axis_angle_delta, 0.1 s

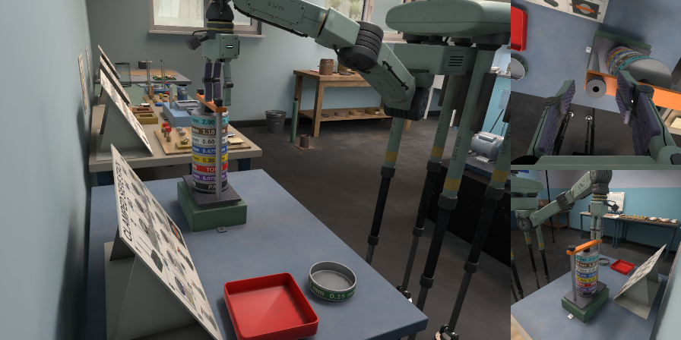R 857 19 368, 0 0 -100, 25 -97 0, 56. Base. Camera 1114 875 525, -36 -86 -37, -93 37 5

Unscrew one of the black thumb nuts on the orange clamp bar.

position: 0.0 0.0 0.0; rotation: 0.00 0.00 -1.00 28.0
